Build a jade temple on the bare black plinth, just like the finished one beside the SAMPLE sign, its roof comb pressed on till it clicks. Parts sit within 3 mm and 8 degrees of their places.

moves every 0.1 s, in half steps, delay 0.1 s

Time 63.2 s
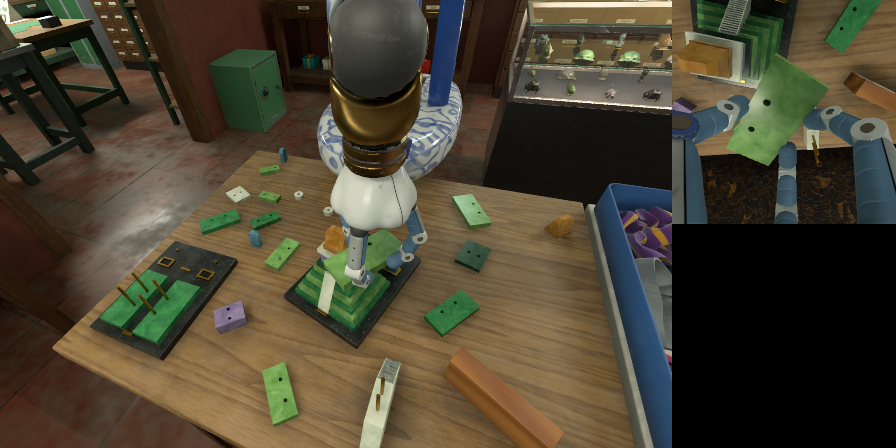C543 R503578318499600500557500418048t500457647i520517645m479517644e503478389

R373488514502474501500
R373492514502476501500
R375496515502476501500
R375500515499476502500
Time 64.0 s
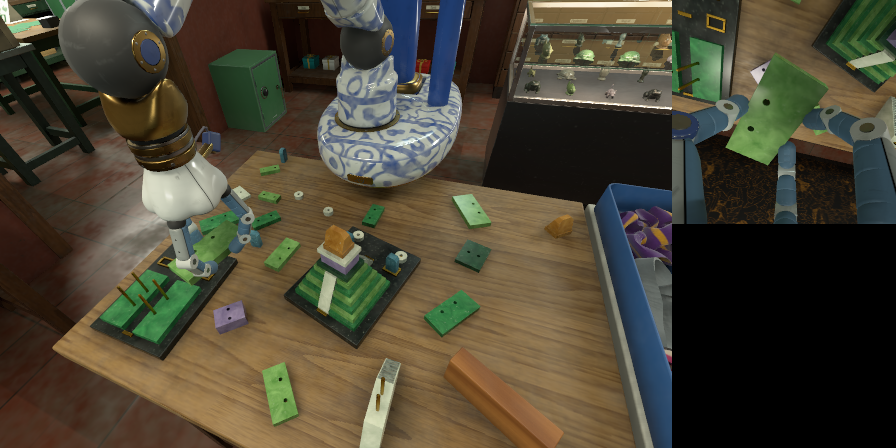C543 R449578324498600501583502444048t500457647i520516645m478516645e480482393

R380538513499476502500
R387550514499478502500
R408566511499482502500
R430574506499486502500i496487496m503490497
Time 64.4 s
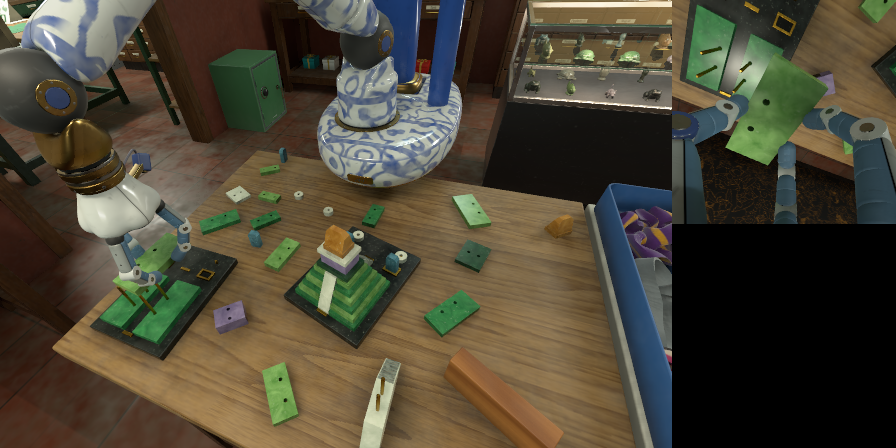C543 R424587327498600501591502459048t500457647i520516645m478516645e466493391

R461566503499492502500
R483548503
R498526499
hold
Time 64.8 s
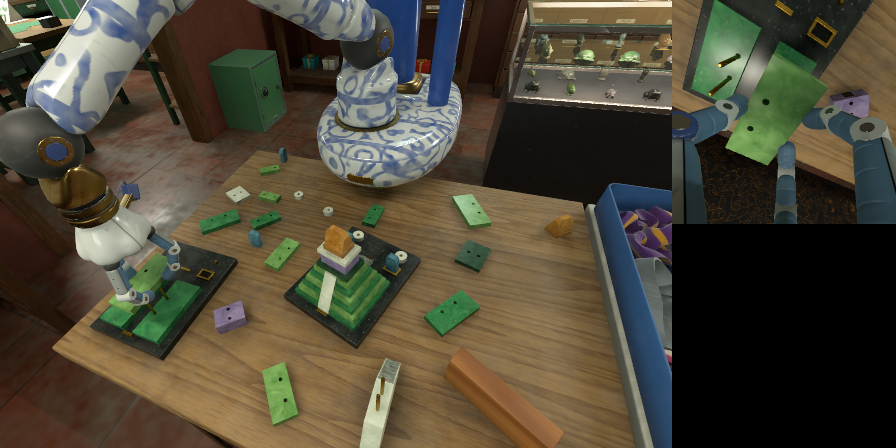C543 R416600328498600501593502463048t500456647i520516644m479516644e459503389

Ri496487496m502490498
hold
hold
hold
R500498500499498502500
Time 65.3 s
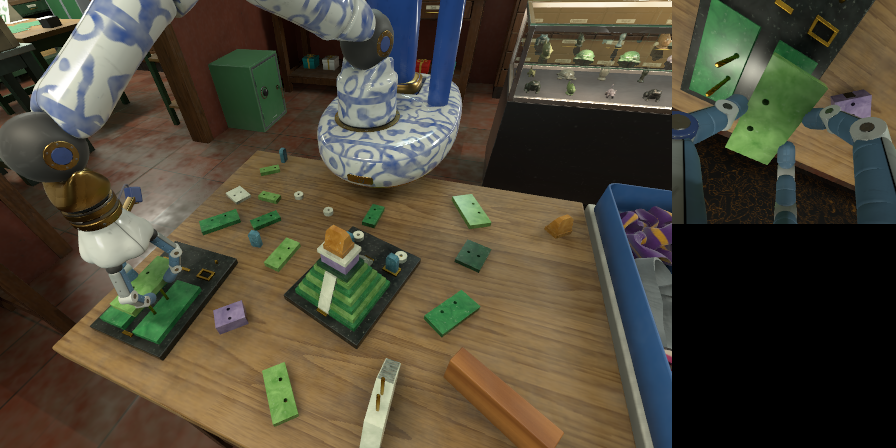C543 R417600328498600501593502463048t500456647i520516644m478515645e459503389

R499500502498496504500
R501502503
R501506503i497487497m501491498
R500508500
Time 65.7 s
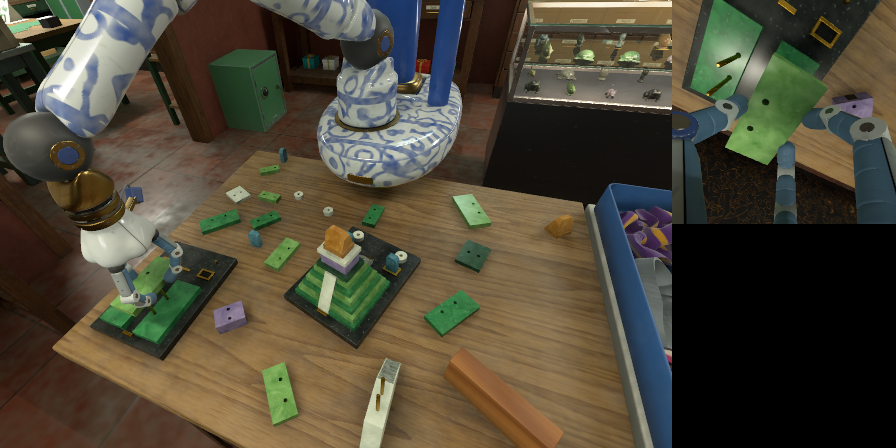C543 R417601328496600500594504465048t500456647i520516644m478515645e459502389

R500510500
R500508500
R500508500
R500508500
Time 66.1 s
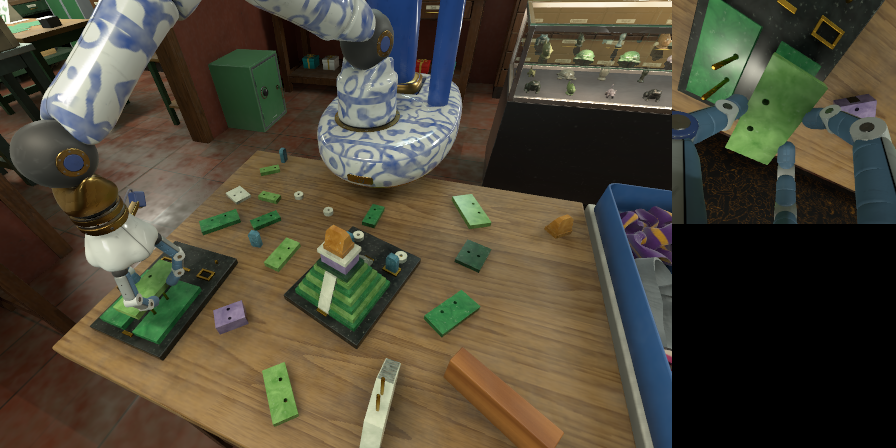C543 R416603328496600500594504465048t500456647i520516645m478516645e459504388

R502510501
R502510501
R500510500
R500508500499500502500i498486496m500490498
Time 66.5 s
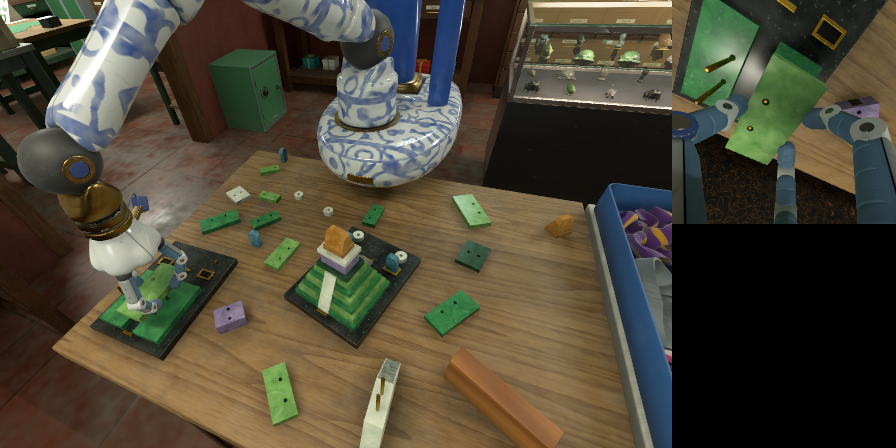C543 R417606328496600500594504465048t500456647i520516645m478516645e458505388

R500508500
R500508500
R499510502
R499510502
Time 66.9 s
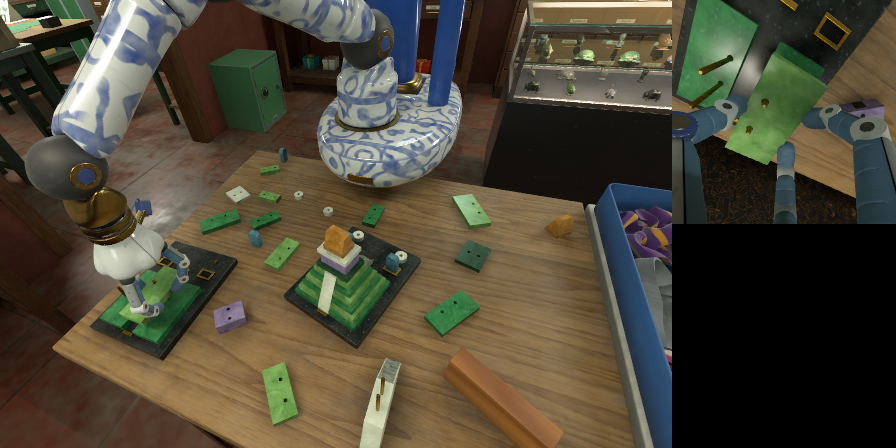C543 R417608328496600500594504465048t500456647i520515644m478515645e458505388

R500508500
R500508500
R500510500
R501510503
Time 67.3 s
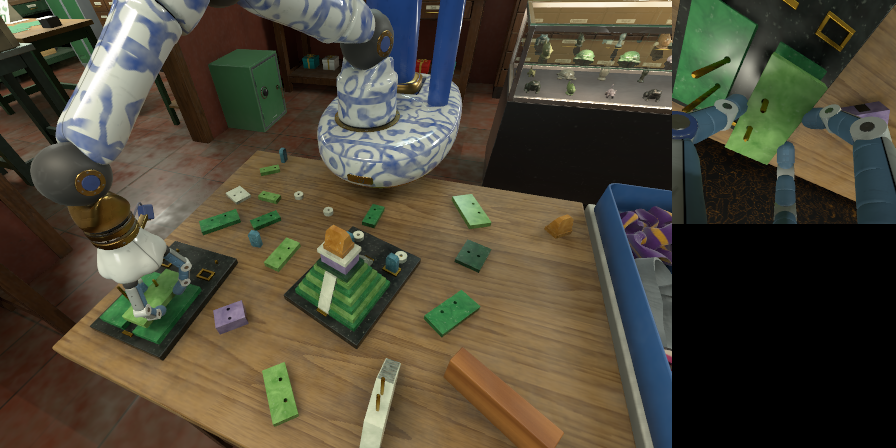C543 R416610328496600500594504465048t500456647i520515644m478515645e458507387

R502508501
R500508500
R500510500
R500510500
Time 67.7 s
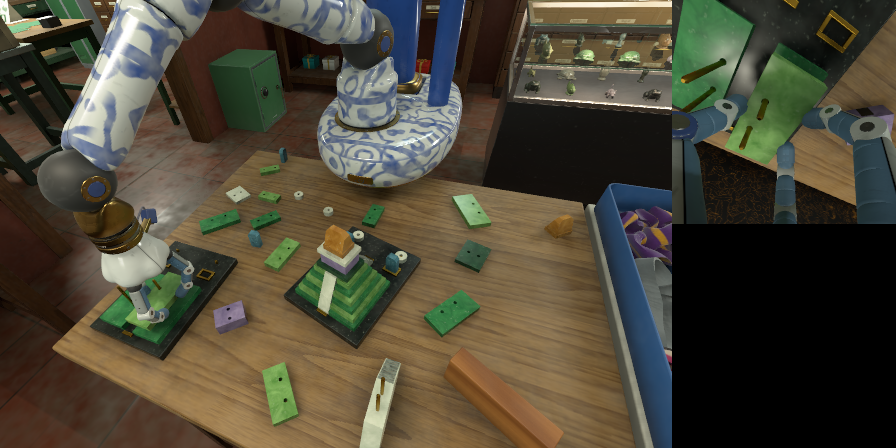C543 R417612328496600500594504465048t500456647i520515644m478515645e457508387

R500508500
R500508500
R500508500
R500508500
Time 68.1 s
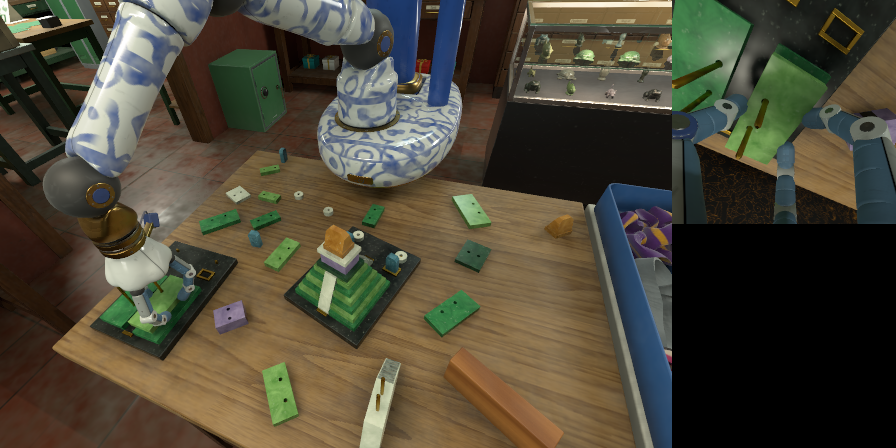C543 R417615328496600500594504465048t500456647i520515644m478515645e457509386

R500510500
R501510503
R501508503
R500506500i498487498m499490499
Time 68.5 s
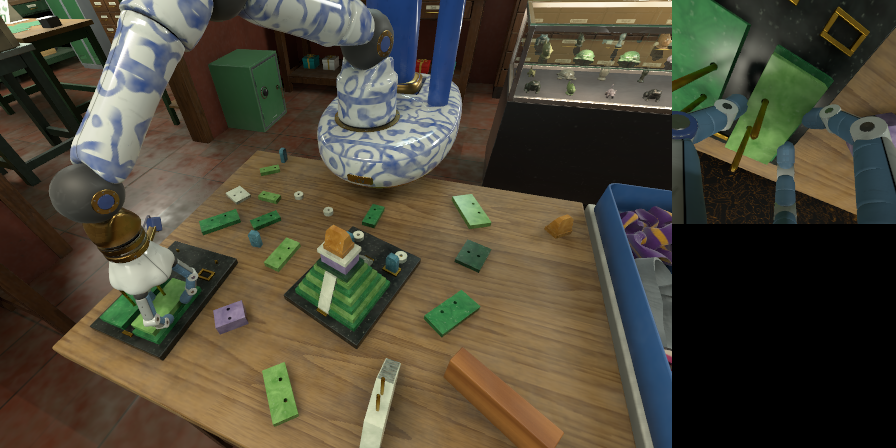C543 R417617328496600500594504465048t500456647i520515644m478515645e457510386

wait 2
R500500500
hold
R500500500
hold
R500498500
hold
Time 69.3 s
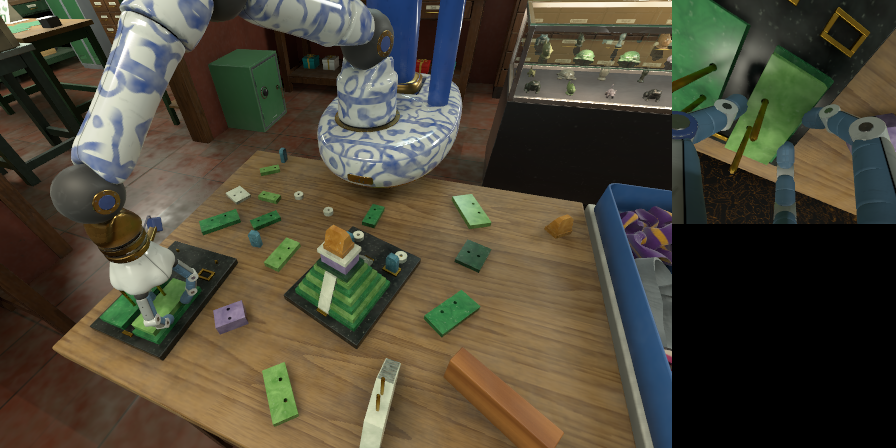C543 R417617328496600500594504465048t500456647i520515645m478515645e457511386

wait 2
R500500500t500513497i498492498m501496499
Rt500504500i500497500m500498500
Rt500499500i501500500m499500500
Rt500499500i502500500m498500500
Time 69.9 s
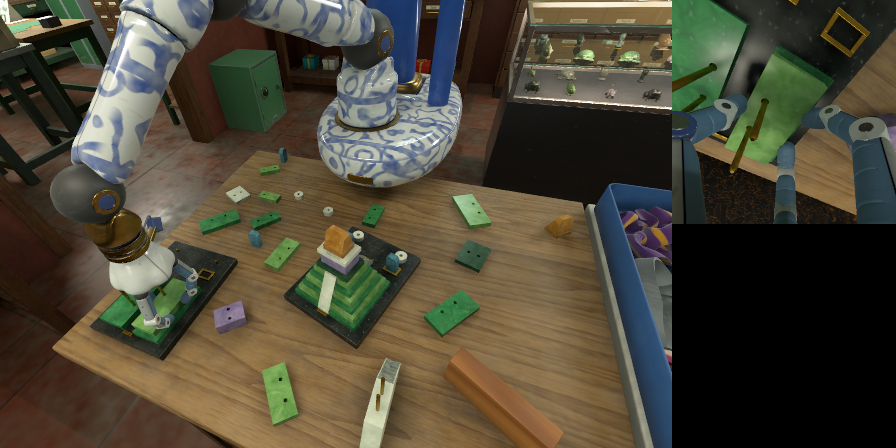C543 R417617328496600500594504465049t500455647i520516645m478516645e457511386

Rt500499500i502501500m497501500
Rt500498500i503501500m497501500
Rt500494500i509504501m491504501
Rt500492499i520508501m484507501
Rt500495499i518507501
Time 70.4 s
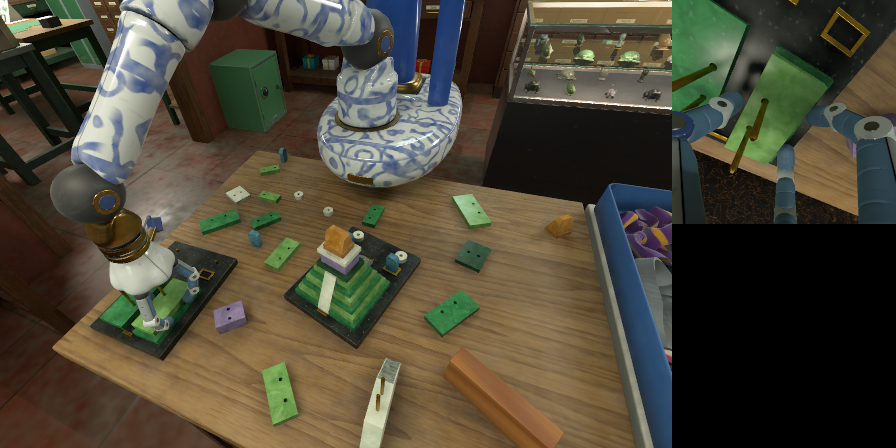C543 R417617328496600500594504465062t500449647i526519646m472518645e457511386

Rt500500499i515505501m491504501
R500496500t500503500i506502500
R500478500t500504500i501500500m498501500
R504452502t500502500i502501500m496502500
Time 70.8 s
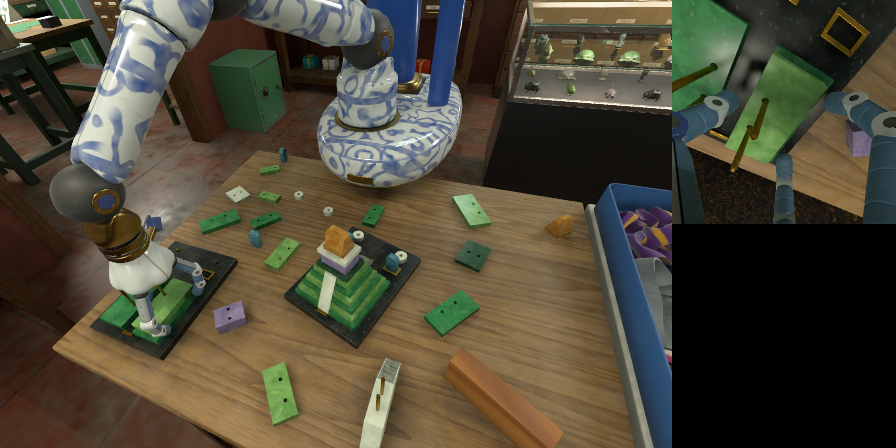C543 R417616328496600500594504465082t500448646i542524646m460524647e457510386

R512420503t500501500
R523396507501498498500
R541386511501496498500
R563390517501494498500
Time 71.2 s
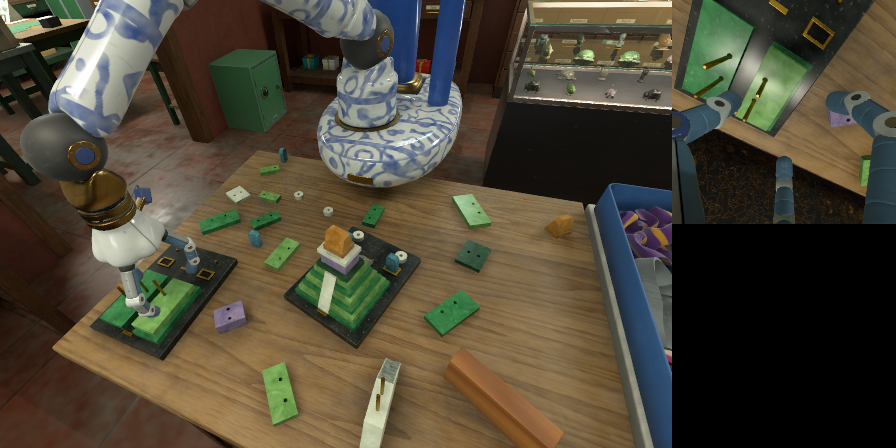C543 R420599329496600499594504466085t500450646i543525647m457525647e460501389

R584404523503492499500
R601420529503492499500
R614440535504490497500
R619458540502490496500
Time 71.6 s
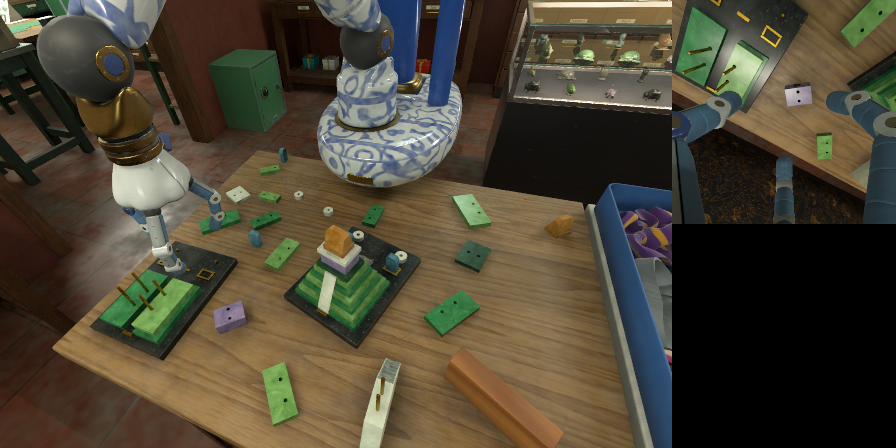C543 R438580334495600499595504471085t500450646i544525647m457525647e472483398

R623472540502490496500
R626482543502490496500
R627494546504488497500
R626502548504488497500
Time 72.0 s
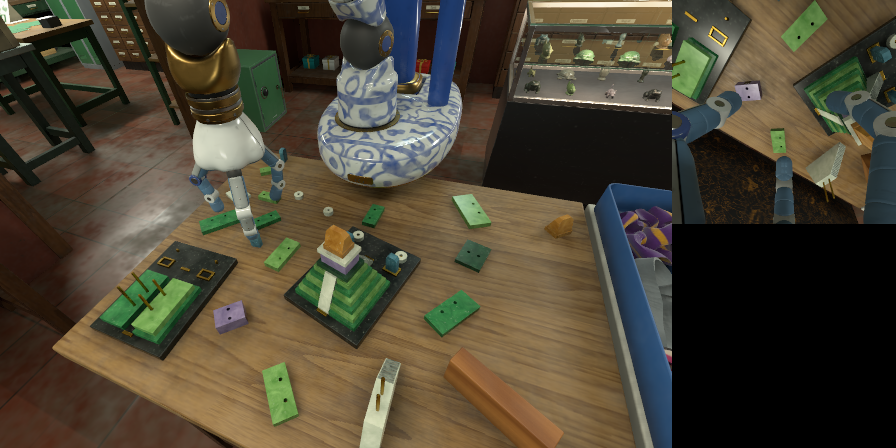C543 R464575343496600499597504478085t500450646i544525647m457525647e486471408

R626508548502488496500
R625512549502490496500
R624518551502490496500
R622524550504488497500
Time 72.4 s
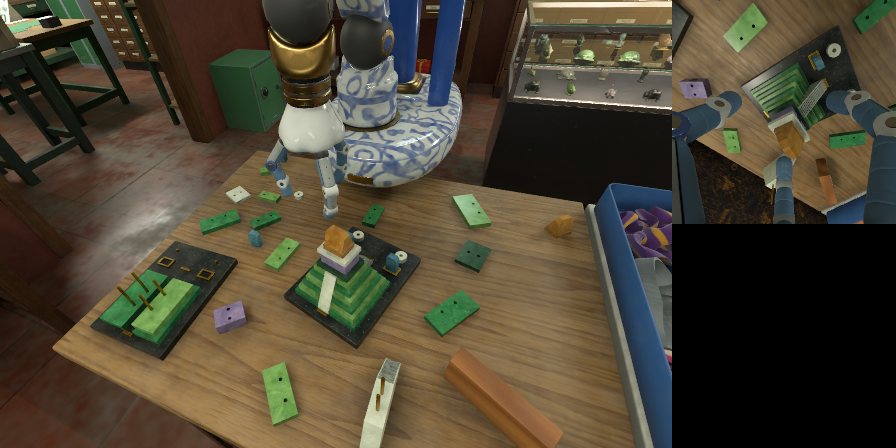C543 R490577353497600499599503486085t500450646i544525647m457525647e499465416

R622528550502488496500
R620532551502490496500
R618534555501490498500
R618538555501488498500
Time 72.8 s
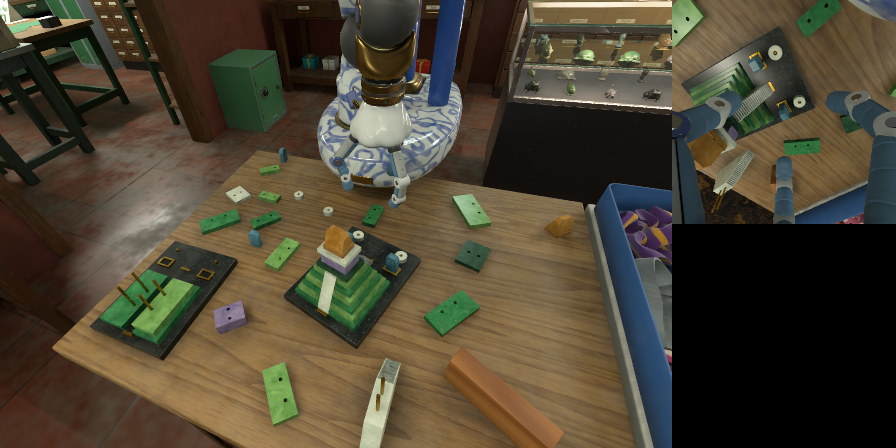C543 R515583363498600500600502493085t500450646i544525647m457525647e507463420

R616542554502488496500
R614546553502490496500
R612548554502490496500
R611552556502490496500
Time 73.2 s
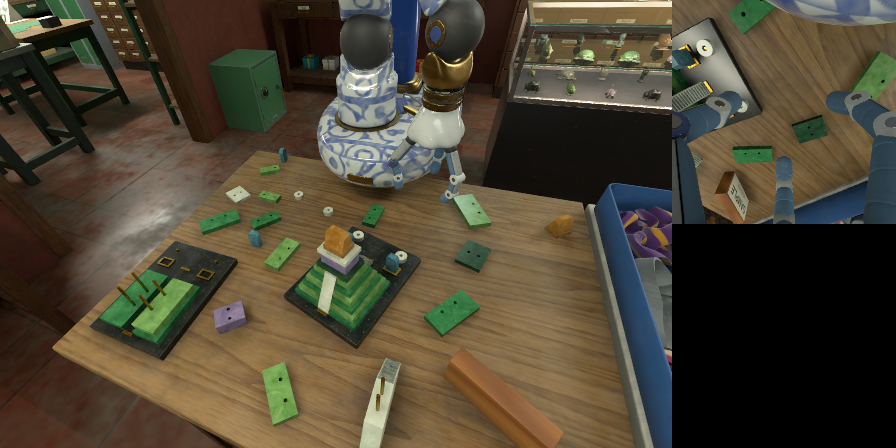C543 R539592374498600500600502501085t500450646i544525647m457525647e512464416

R611558556500490496500
R608562552500488496500
R596562549501490498500
R584562543501492498500
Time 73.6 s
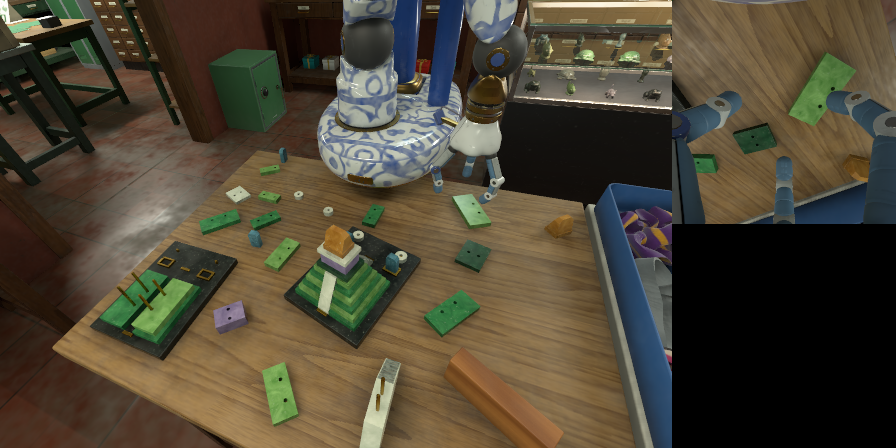C543 R561604385499600500600501509085t500450646i544525647m457525647e523469404

R557552530499494497500
R531540519
R514522509
hold
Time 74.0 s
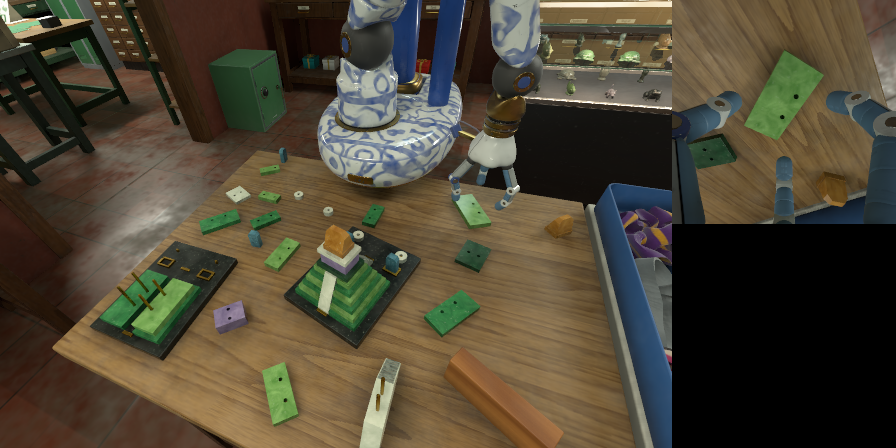C543 R572614391500600500599500512085t500450646i544525647m457525647e539477398

hold
R500502500
R504516502
R505530503
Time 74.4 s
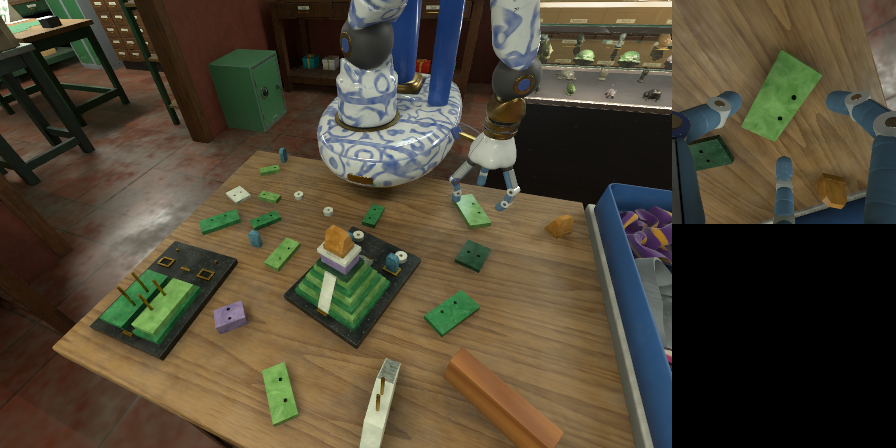C543 R572615391500600500599500512085t500450646i544525647m457525647e540477398

R505538503
R502538501
R500532500
R500520500t500503500i498499500m502498500
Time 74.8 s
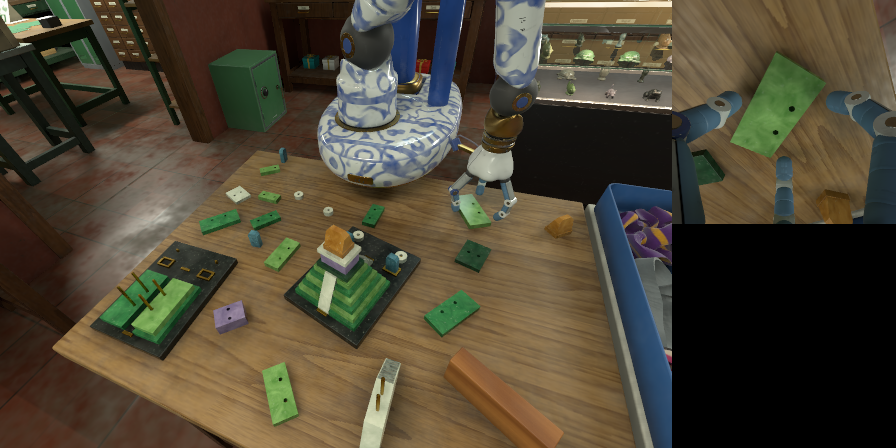C543 R573623391500600500599500512085t500450646i544525647m457525647e547482396

R500508500t500505500i496497500m504497500
Rt500505500
Rt500505500i496498500m504498500
Rt500505500i496498500m504498500
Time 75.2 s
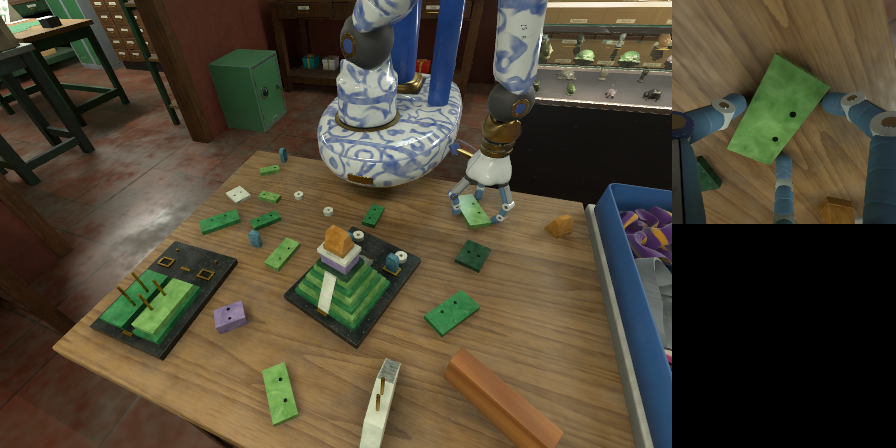C543 R573624391500600500599500512077t500454646i540523647m459523647e550484396

Rt500505500i496498500m504498500
Rt500499500i496498500m504498500
Rt500498500i496498500m504497500
Ri496497500m504497500
Ri496497500m504498500
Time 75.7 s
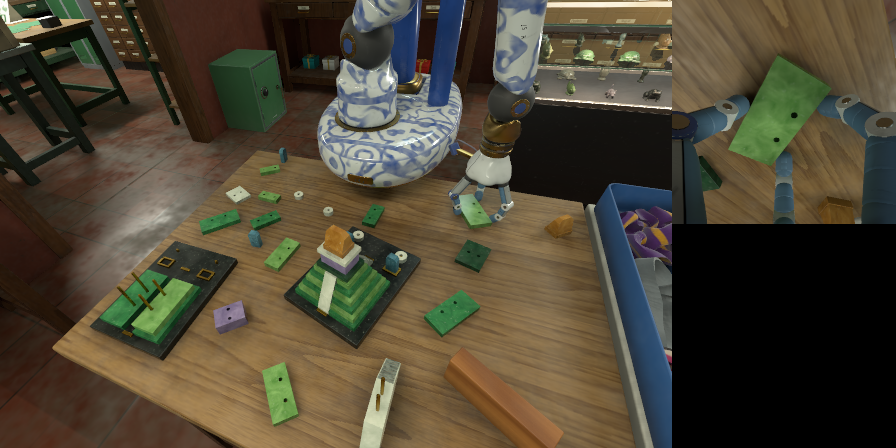C543 R573624391500600500599500512069t500456646i536521647m464521647e550484396

Ri496497500m504498500
Ri496497500m504498500
Ri501500500m504497500
Rm504497500
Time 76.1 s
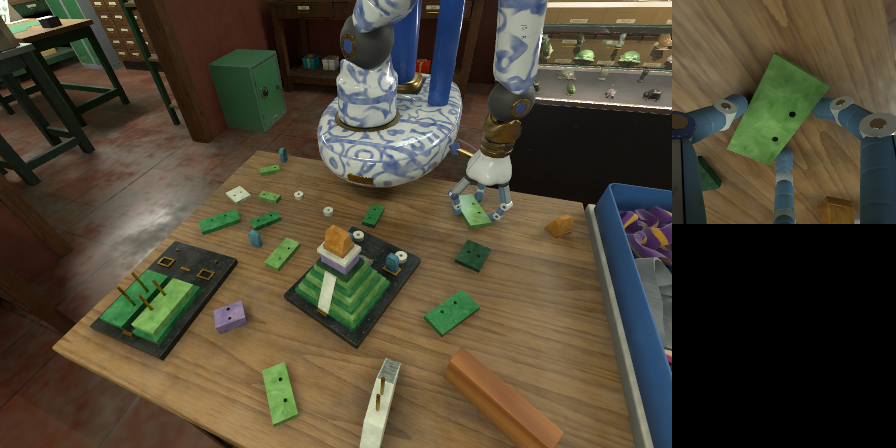C543 R573624391500600500599500512063t500455646i532519647m468519647e550484396

Rm504497500
Rm505497500
hold
Ri499500500m501499500
Rt500506499i493496498m506495498
Rt500512498i486492496m512492495
Rt500515497i483490494m517489493
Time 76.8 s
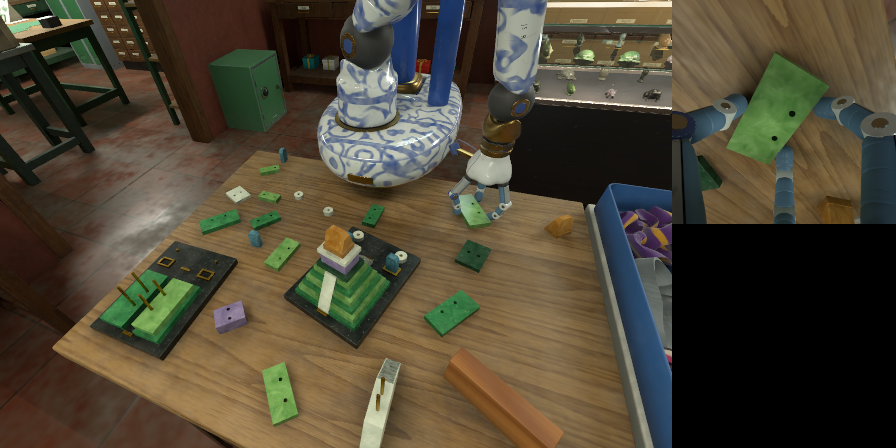C543 R573624391500600500599500512061t500455646i532519647m471518647e550484396

Ri488491496m513490494
R500496500t500517497i492490497m510489496
R500480500i496491498m506488497
R496460498t500516497i497490498m505488497
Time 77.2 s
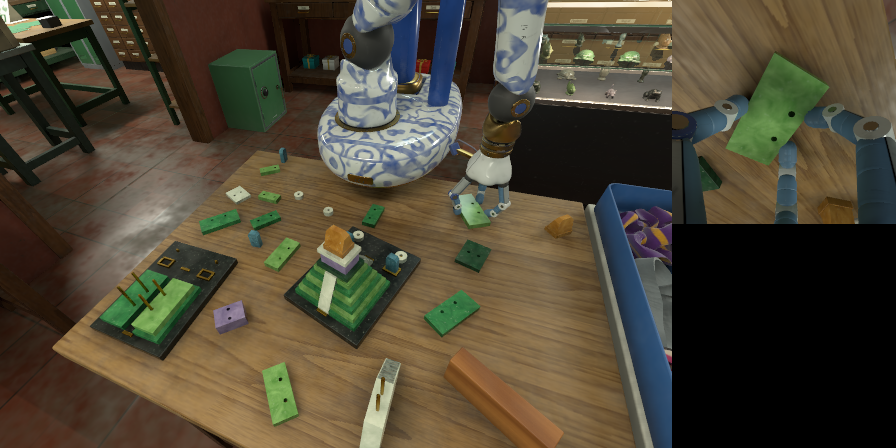C543 R573624391500600500599500512049t500456646i522516644m480516644e550484396

R484432492i497489498m504487497
R469410485501502498500
R445402471503506499500i491492496m509490495
R423408461502508501500
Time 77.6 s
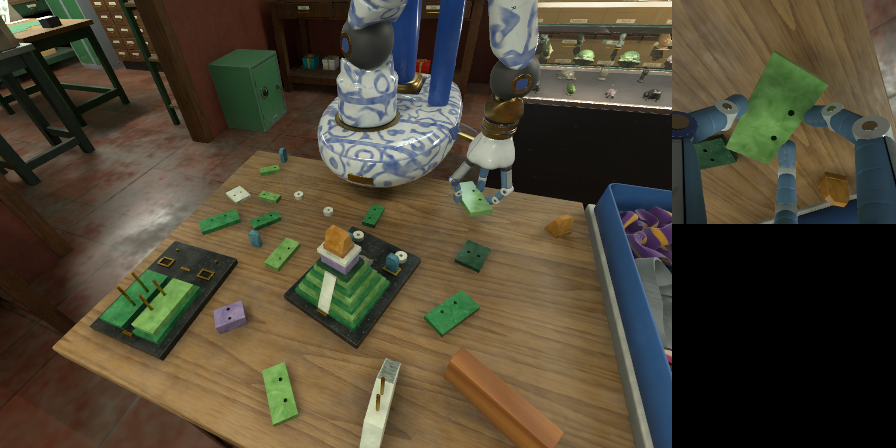C543 R570611390501600500599499512049t500456647i523515645m480515645e536475399

R409422454502508501500
R399432451502510501500
R392442448502510501500i495492497
R388450446501510503500
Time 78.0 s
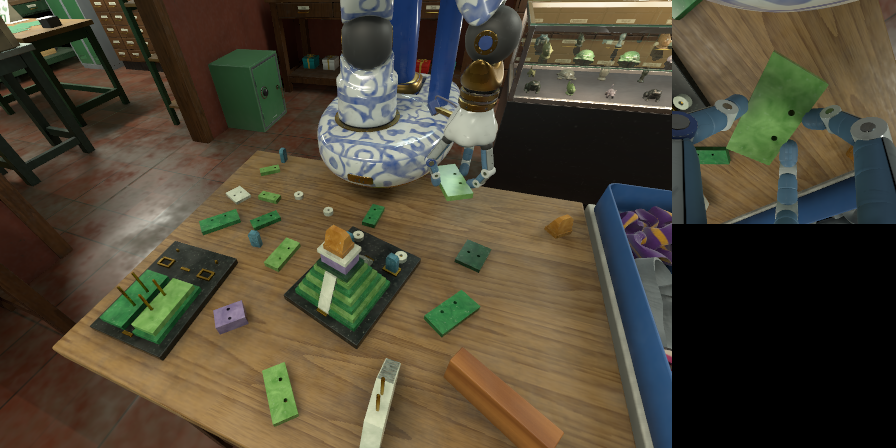C543 R552594381501600500600499505046t500456647i518517644m482516644e515466412

R388456446499510502500i497491498m505490497
R386462447499510502500
R383468448499510502500
R379470448501510503500i497490497m505489496
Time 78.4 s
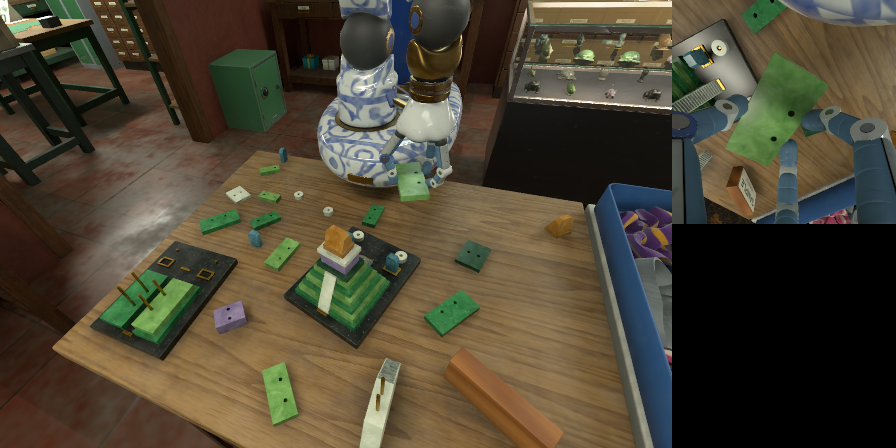C543 R529585370501600500600499498046t500456647i519516644m483516644e510463422

R378474450501510503500
R379478452499510502500
R376482453499510502500i495492497m506491496
R375484455500510504500
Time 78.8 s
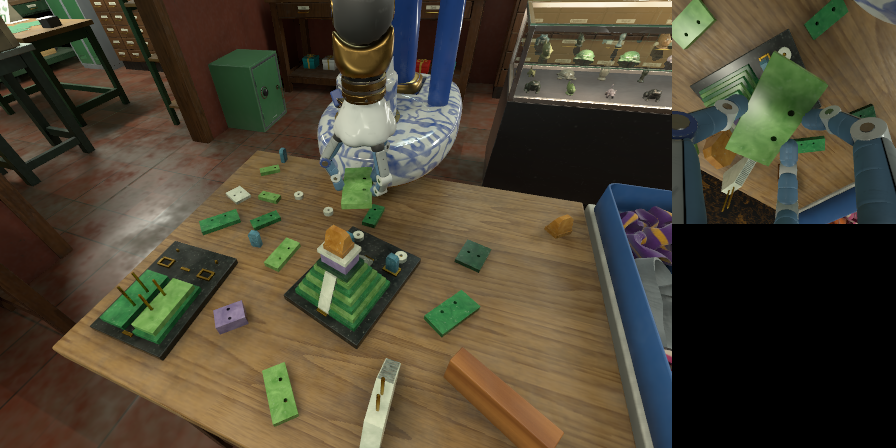C543 R503579359501600501600499491045t500456647i519516644m483516644e503464420

R373488454500510504500
R374492457499510502500
R371496460499510502500
R370498461498510504500
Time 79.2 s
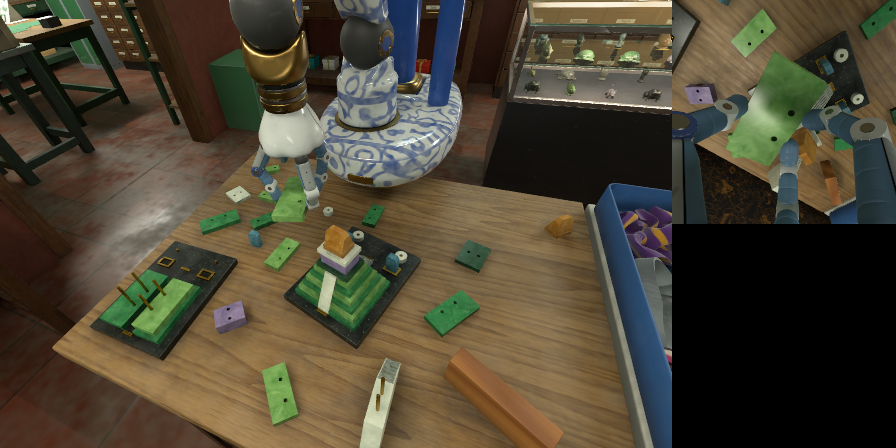C543 R477577350501600501599500484045t500456647i519516644m483516644e492467414

R369500463498510504500
R370504466499510502500
R368510469499510502500
R371516473498510504500
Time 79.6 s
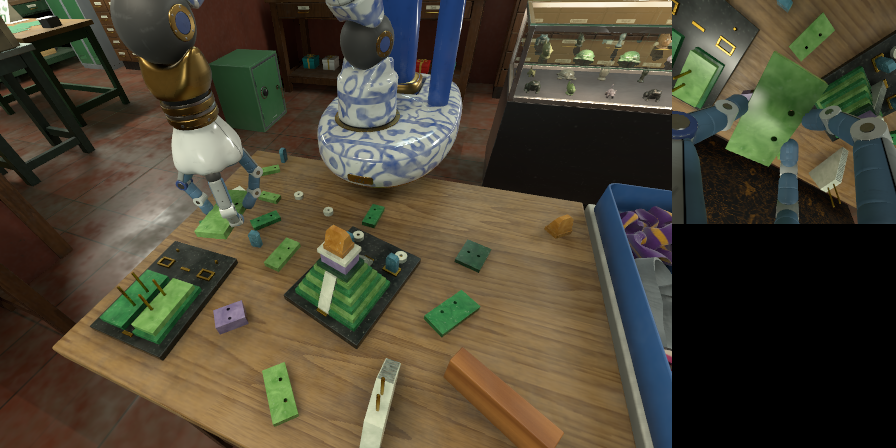C543 R450577343501600501597500477045t500456647i519516644m483516644e479475407

R371522473498510504500
R370528475500510504500
R373540478500510504500
R380552482498510504500
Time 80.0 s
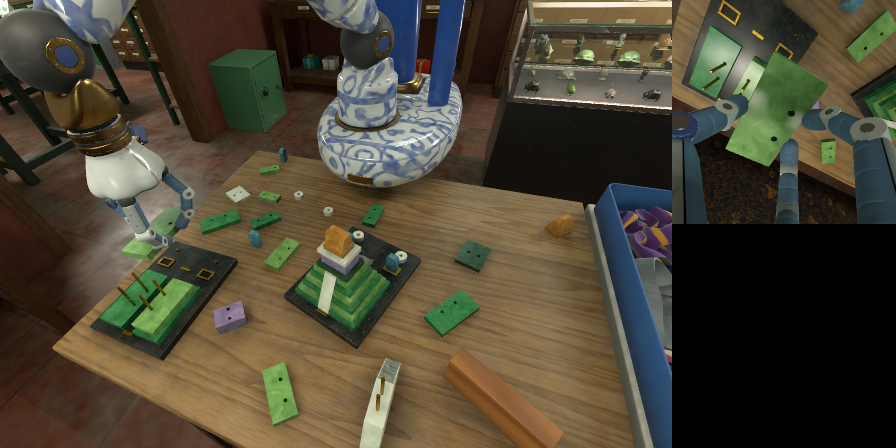C543 R424581337500600501596500471045t500456647i519516644m483516644e465488400

R400566487498508504500
R420574490498506504500
R452568493m505490497
R478552496499502502500
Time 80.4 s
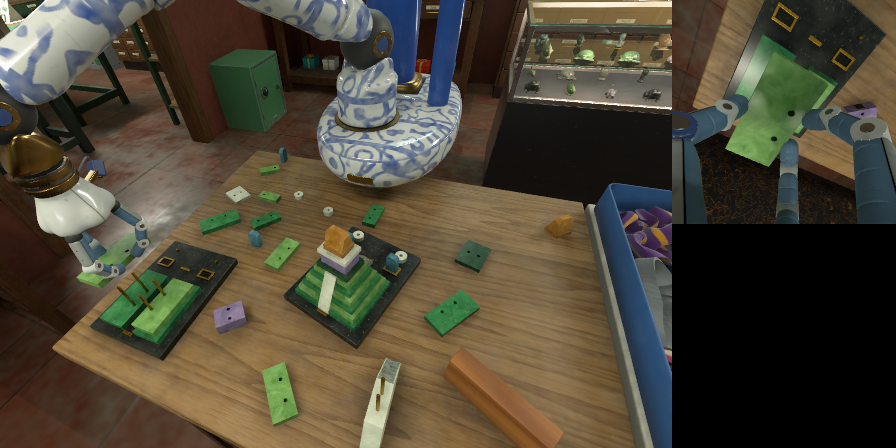C543 R402594335500600501594501465045t500456647i519516644m483516644e453507393

R494528499
R500510500
hold
hold
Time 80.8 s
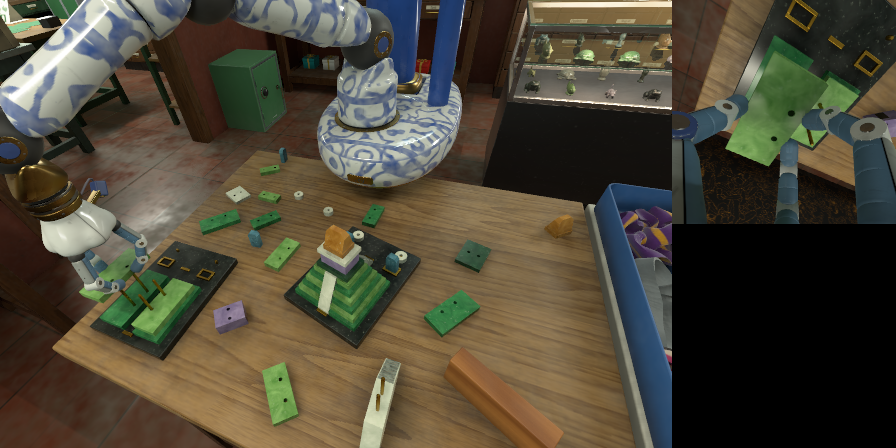C543 R399601334500600501593501464045t500456647i519516644m483516644e450512392

R500498500501500503500
R500498500503500504500
R501498498503502504500
R501500498505502504500
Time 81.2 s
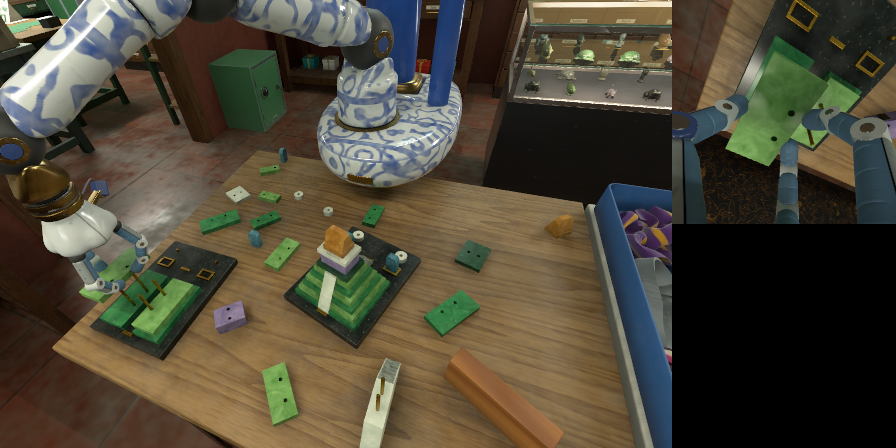C543 R399601334498600502593502464045t500456647i519516644m483516644e451512391

R500500500505502504500
R499504502503500504500
R500508500
R500510500
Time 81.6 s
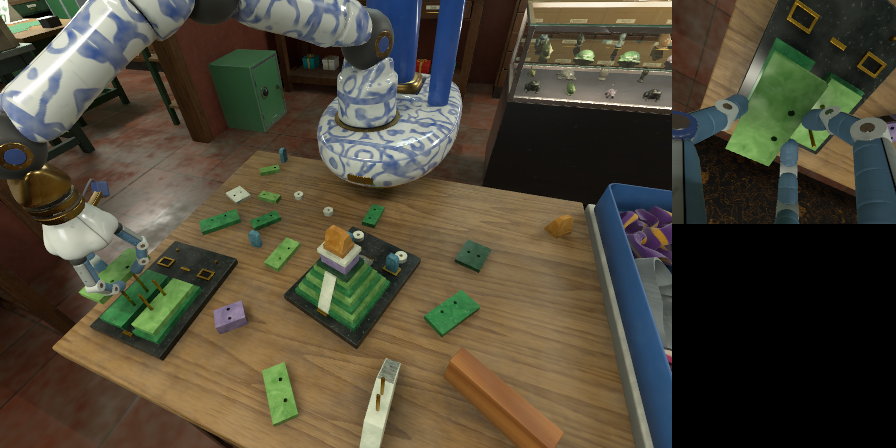C543 R399602334496600504593506463045t500456647i519516644m483516644e452512390

R500510500
R500508500
R500510500
R500510500
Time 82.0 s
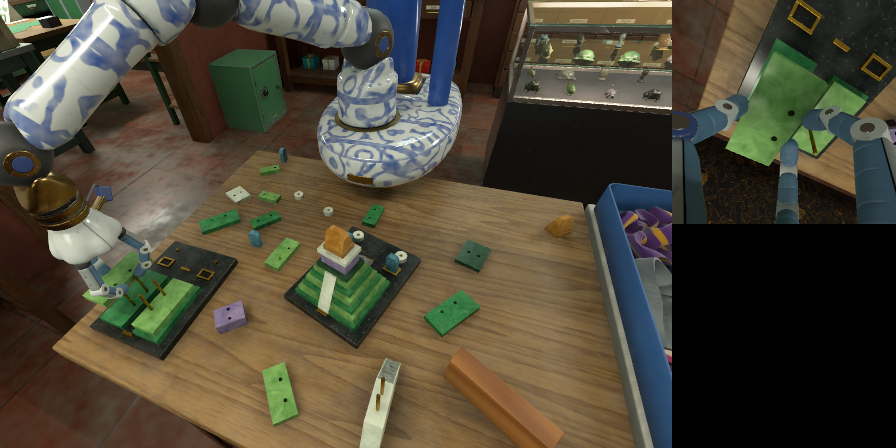C543 R399604334495600504593506464045t500456647i519516644m483516644e452513389

R500510500
R500508500m505489496
R500510500
R500510500
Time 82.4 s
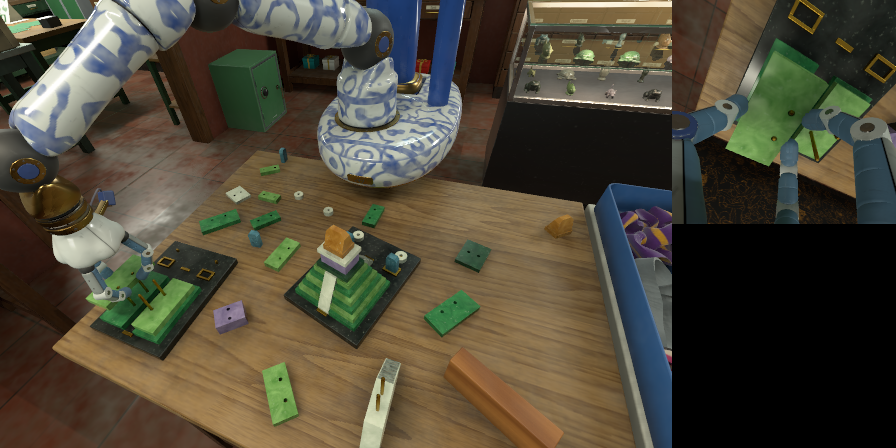C543 R399606334495600504593506464045t500456647i519516644m483516644e451514389

R500510500
R500508500
R500510500
R500510500
